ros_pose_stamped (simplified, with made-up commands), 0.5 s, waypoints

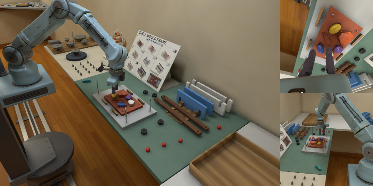R 414 -460 119, -4 7 -100, 76 65 1, 29. Base. Camera 13 -1243 657, 48 68 -55, 82 -58 0
pose: {position: {x: 0.4143, y: -0.4599, z: 0.1191}, orientation: {x: -0.416, y: -0.909, z: -0.021, w: 0.033}}
gripper: {position: 0.0290}
base: {forward: 0.0000, left: 0.0000, turn_left: 0.000}

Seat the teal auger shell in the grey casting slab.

pose: {position: {x: 0.3961, y: -0.2676, z: 0.1402}, orientation: {x: -0.358, y: -0.933, z: -0.012, w: 0.017}}
